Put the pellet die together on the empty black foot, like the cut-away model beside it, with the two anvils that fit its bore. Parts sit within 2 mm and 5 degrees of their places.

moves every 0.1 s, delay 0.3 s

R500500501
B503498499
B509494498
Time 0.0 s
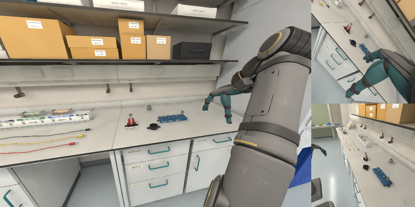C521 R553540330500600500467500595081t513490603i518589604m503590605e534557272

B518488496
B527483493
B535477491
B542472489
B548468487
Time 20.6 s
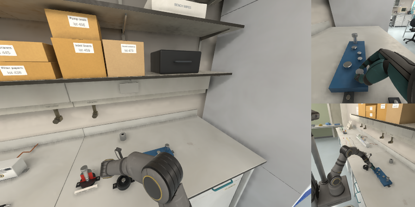C521 R474637367502570571600500497007t513525604i513552605m506537554e504566298

R476498461500484500500
R477499464500486500500
R482503472499490500500
R488506482499494500500
R494505492
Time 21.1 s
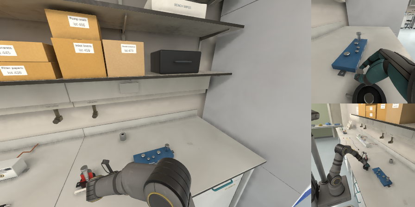C521 R464635353486570570598500519007t513525604i513552605m506537553e506561288

hold
hold
hold
R501503500
R501505500
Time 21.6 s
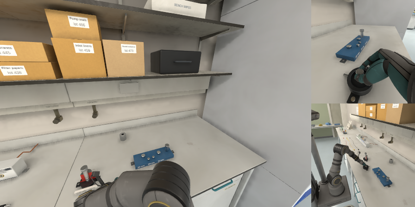C521 R457636342478570568595500531007t513525604i513552605m506538553e506560286

R501506500
Rt501510497i501491497
Rt500503499i500497499
R501500501t500499500i500501500
Rt500499500i500501500
Rt500498500i500502500
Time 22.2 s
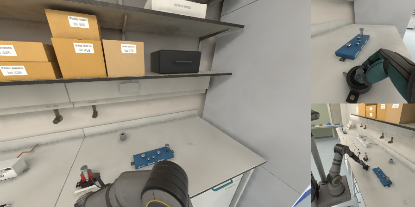C521 R457638342478570568595500531007t513525604i513552605m506538553e505561287

Rt500498500i500502500
Rt500497500i500503500
Rt500498500i500503500m500499503
Ri500503500m500500505
Rm500500505
Rm499500505
Rt500499500m499500504
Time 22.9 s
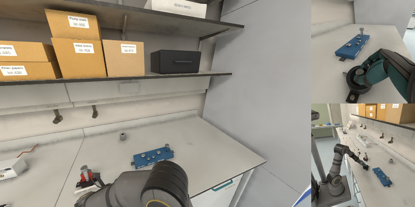C521 R457638342478570568595500531014t512521604i513557605m506537554e505561287

Rm500499503
Rm500500502
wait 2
R501495500t501494500i500506500
R500491502t501488500i500512500
R499489509501498500500t500484500i500516500
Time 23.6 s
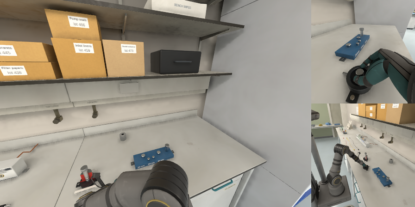C521 R457638342478570568595500531015t512520604i513559605m505536562e505561287

R497491520501495501500t500487500i500512500
R494493536501491502500i500507500
R492495548502488502500
R490496555502486502500
R490496558503485502500
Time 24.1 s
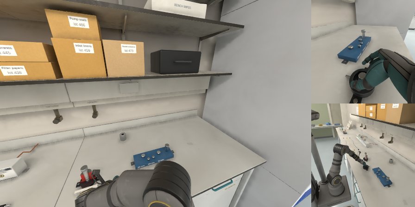C521 R457635345476570568594500533038t513505604i513575605m505537562e506560286

R490495559503484502500
R490496558503484502500
R490496558503484502500
R490496559503485503500
R490495559502485503500
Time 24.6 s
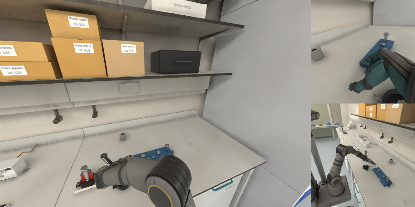C521 R452633367462567564586501550043t513501604i513577605m505537562e507562293

R490495559502486503500
R490495558503485502500
R490496558503484502500
R491496556503484502500
R491496552503485503500
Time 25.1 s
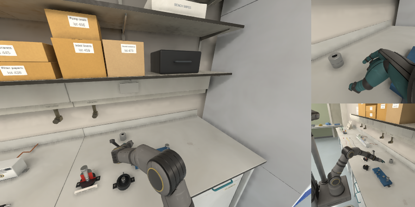C521 R446631394446564555572502569043t513501604i513577605m505537562e506568304

R493496541503489503500
R495497529502492502500
R498498515
R499499507
hold
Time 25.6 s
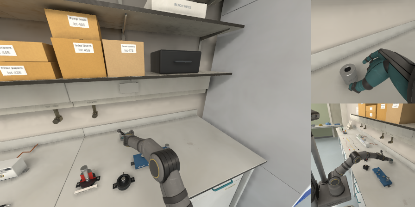C521 R441630418433560543554501584043t513501604i513577605m505537562e507581318

hold
hold
hold
hold
R501499499
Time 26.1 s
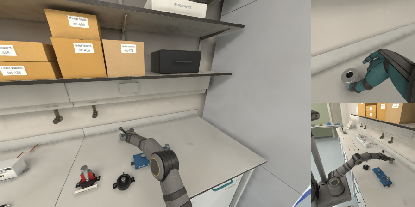C521 R440629424430559540549500587043t513501604i513577605m505537562e507584321

hold
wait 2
R494503504
R488507509
R483513511
R483515512
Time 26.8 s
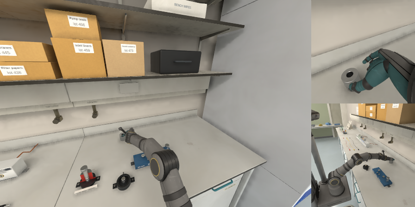C521 R440629424430559540549500587043t513501604i513577605m505537562e507584321

R487514509
R491512507
R495507504
hold
R500500500
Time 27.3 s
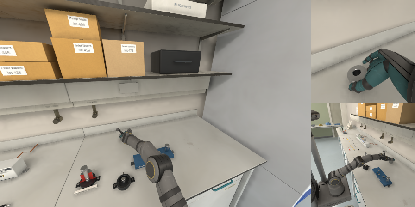C521 R433635428430559540549500587043t513501604i513577605m505537562e502595325

Rt500504500i500498500
Rt500507500i500496500
Ri500496500
Rt500505500i500496500
Rt500504500i500495500
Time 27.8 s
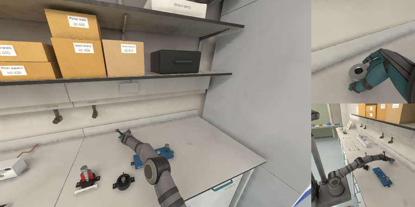C521 R432636429430559540549500587042t513502604i513577605m505537562e501598326

Rt500499500i500495500
Ri500495500
Rt500501500i500499500
Rt501516499i501486498m500500499
Rt502529495i503473494m500500497
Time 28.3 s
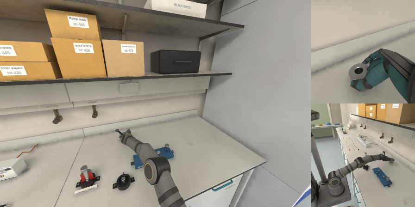C521 R432636429430559540549500587033t513507604i513569605m505537562e501598326

Rt503537490i504465489
Rm500500497
Rt503537488i504464487m500500497
hold
Rm500500497
hold
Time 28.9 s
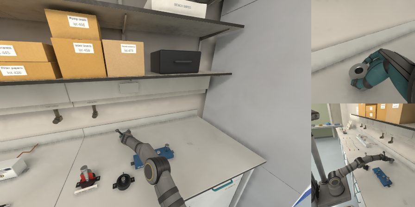C521 R432637429430559540549500587029t513511604i513567605m505537558e501598326

R501499500t502530493i503470492m500500498
R502492495500501500500t501522496i502477496m500500498
R503486487500503500500t501517497i502482497m500500498
R508483469500508500500t502521496i503478496m500501498
R513483453500512501500t505525495i504474494
R518485442500514501500t506529493i504470492
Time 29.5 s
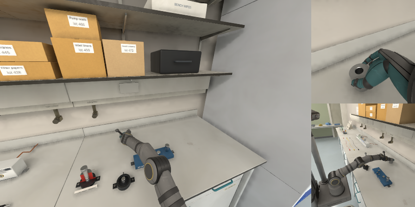C521 R432636428430559540550500587029t511511604i512568605m505537554e501597325

R519487440500515500500t506532492i504467491
R519488440500516499500t506535489i504465488
R518489440500516499500t507537488i504463487
R517489440500516500500i504464487
R517489440500516500500
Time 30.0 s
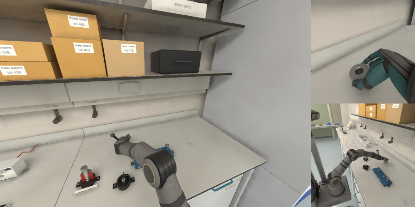C521 R439630406439558553566500575029t510511604i514567606m505538552e502576311

R516489441499517500500
R516489441499517499500
R516489441499515499500
R517490441499513499500
R517490441500512500500
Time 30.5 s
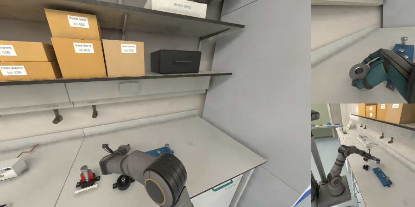C521 R447626379454558567583501556029t511511604i514567606m505538552e505564295

R517490442500512500500
R515493448500511500500
R513497457499509499500
R508504471499506499500t508537488
R504509483
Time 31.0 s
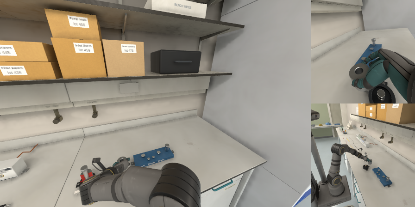C521 R455622352469558575592500538029t511511604i514568606m505538552e509559283

R502508493
hold
R501499500
hold
hold
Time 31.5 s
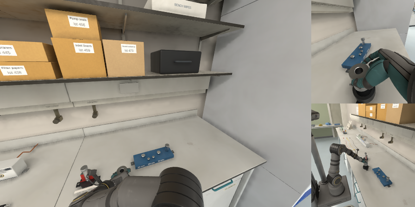C521 R457625342474559577595500532029t513511604i514567606m505538552e510558280

hold
R502501500499500500500
R503503500498500500500
R502505501497500500500
R501505501
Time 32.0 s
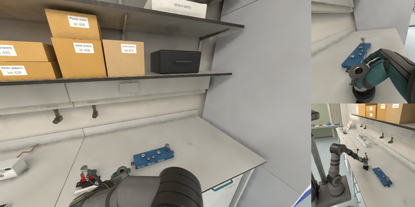C521 R457625342474559577595500532029t513511604i514567606m505538552e509558281

R501506501498500500500
R501506501498500500500
R501507501
R500506500
R500505500
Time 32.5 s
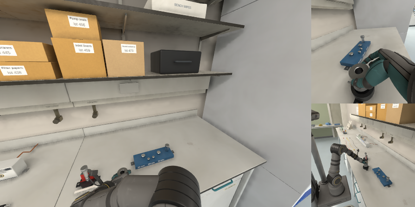C521 R458628342475562574595501532029t513511604i514567605m505538552e509558281

R501503500
R501503499503500501500
R501504498505500502500
R501504498
hold
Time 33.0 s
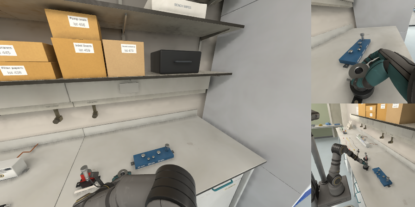C521 R457631342475562574595501532029t514511604i514567605m505538552e507559283

hold
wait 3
R501498501
hold
hold
Rt507537488
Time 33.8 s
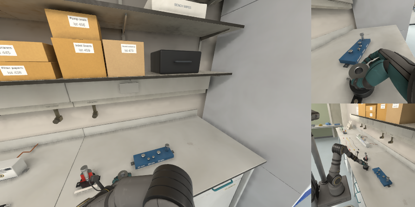C521 R457633342474559577595501532029t513511604i514568606m505538552e506560283

hold
hold
R501500501t503520497i501480497
Rt499500500i500500501
Rt499499500i500501500
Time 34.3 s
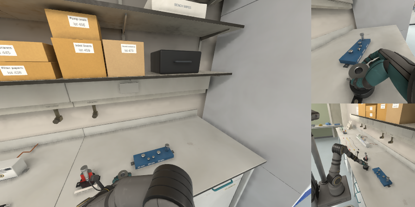C521 R457633342474559577595501532029t514511604i514568606m505538552e506560283

R501500501500500500500t500499500i500501500
Rt501499500i501501500
Rt501498500i501502500
Rt501491499i500508499m500499504
Rt500493499i499507499m500498506
Rt499497500i498504500m500499507
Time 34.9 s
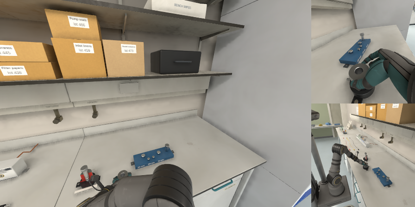C521 R457633342474558577595501532034t513508605i514570606m505538552e506560284

Rt499501500i499499500m500500505
R501496500m500501504
R501491500t500502500
R503485502m500500502
R507482506
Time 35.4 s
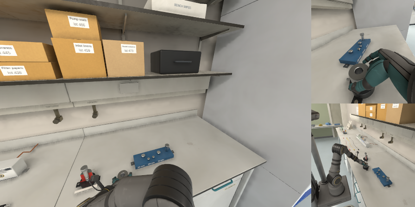C521 R458633342474559577595501532042t513501604i513577605m505536559e506560284

R518484514499502500500t500506500i500495500
R532489525499503499500
R544494533498504499500t500505500i500495500
R549496536498504499500t500504500i500495500
R551496535497504499500t500504500
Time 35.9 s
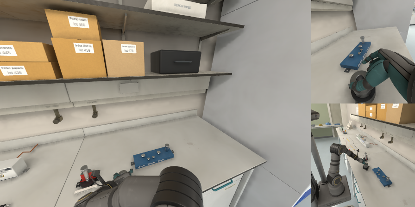C521 R460627344474559577595501531038t513504604i513574605m505536562e510558281

R551496534497504499500i500497500
R552496533498504499500t501514499i501486498m500500498
R553496533498505500500t500502500i500497500m500501500
R553497533498505499500i499503500m500500501
R552498533498504499500m500500501
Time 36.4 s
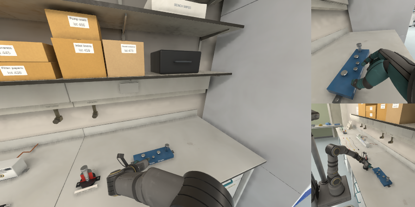C521 R482625359480562576597501525028t513511604i513567605m505536562e519555276

R551499532498504499500
R548499531498504499500i500501500
R541499527498504499500
R531500521
R520500513499502500500
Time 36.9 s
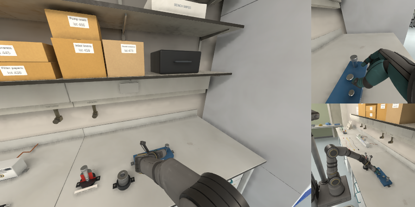C521 R506624374486565575598501518025t513514604i512565605m505537562e523555276

hold
hold
hold
R500500501
hold
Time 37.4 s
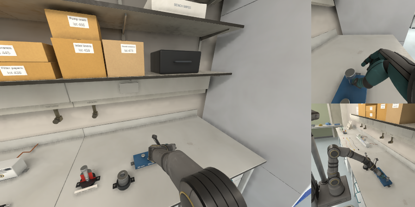C521 R520624383489567573599500514025t513514604i513565605m505537562e523556279

R500501505
R501503512
R501507518
R500510520
R500512517
R500512512
R500509506
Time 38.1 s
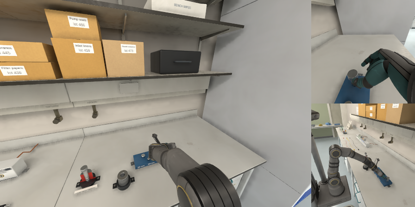C521 R520625387489567573599500514025t513513604i513565605m505537562e522556283

R500505503
hold
hold
Rt500505500i500495500
hold
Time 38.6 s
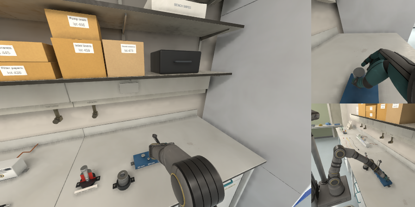C521 R520630391489567573599500514025t513513604i513565605m505537562e520558289

hold
Rt500504500i500496500
Ri500496500
Rt500503500i500496500
Rt500499500i500500501
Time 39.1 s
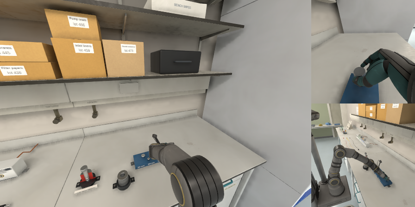C521 R520630392489567573599500514019t513517604i513561605m505537562e520558289

Rt501512497i502488497m500500499
Rt502525492i504475491m500500497
Rt503534486i505468484
Rm500500497
Rt504534485i504468484m500500497
hold
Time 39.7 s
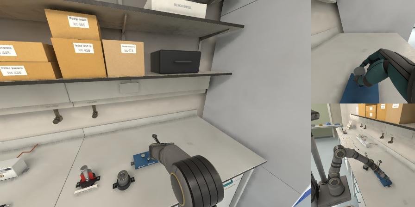C521 R520630392489567573599500514014t513520604i514557605m505537561e520558289

Rm500500497
hold
hold
R500491500t505534485m500500498
R500481499
R495474495500499500500
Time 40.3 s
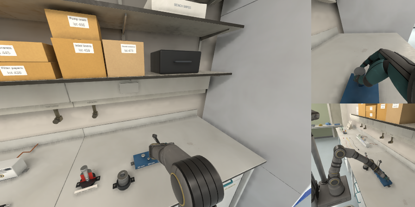C521 R520630392489567573599500514013t513521604i513556605m505537556e520558289

R487473489500498500500m500501499
R475474480500496500500
R465476472500495500500
R458479467500495500500
R456483465500495500500
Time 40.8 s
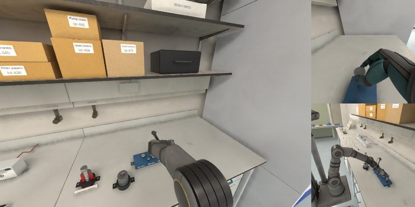C521 R518622390488567573599500515013t513521604i513556605m505537554e521557284

R455487464500494500500
R454490463500493500500
R454492463499493500500
R453492463499493500500
R454493464499494500500
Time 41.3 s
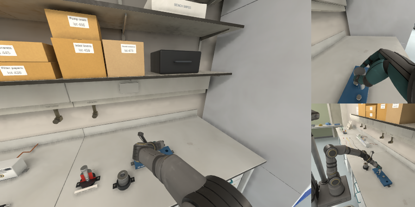C521 R501613377483567573597500523013t513521604i513556605m505538553e524555273

R453494464500494500500
R453495464500494500500
R454496464500495500500
R459499467499496501500
R466503473499497501500
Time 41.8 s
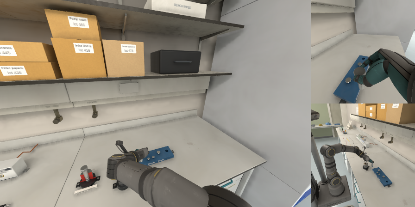C521 R477609357475567570594500534013t513521604i513556605m505538553e524555270

R478509483
R489513491500499500500
R497510498
R500504500
hold
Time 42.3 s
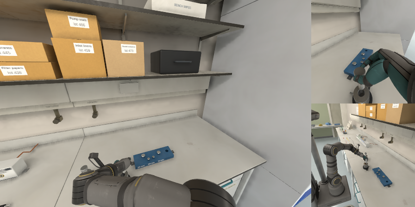C521 R459610343471567568592500539013t513521604i513556605m505538553e519555273

hold
R501502501
R500504501
R500506501501500499500
R500507501
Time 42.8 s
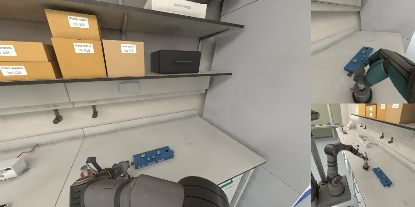C521 R458613342470567568592500540013t513521604i513556605m505538553e517556274

R500511500
R500513500500500499500
R500514500
R501514500
R501509500
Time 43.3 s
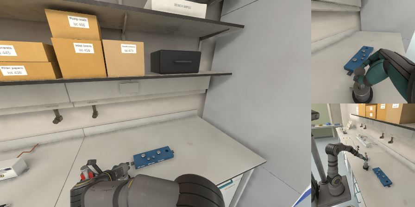C521 R458616343471567569592499540013t513521604i513556605m505538553e516556276

hold
hold
hold
R501500501t502519495i503483495
Rt499500500i500499500
